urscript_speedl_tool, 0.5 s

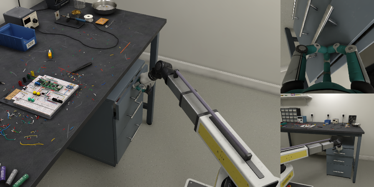R 2 1051 1290, -58 77 26, -71 -63 30, 0, tips 0 -9 132, 6 3 133, -7 3 133. Camera 1106, 2 65 76, 100 -2 0

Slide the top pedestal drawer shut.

speedl(in_tool([0.000, 0.005, 0.003, 0.00, 0.00, 0.00]), a=5)
rq_move(254)
set_thumb([0.000, 0.000, 0.000])
set_index([0.000, 0.000, 0.000])
set_middle([0.000, 0.000, 0.000])
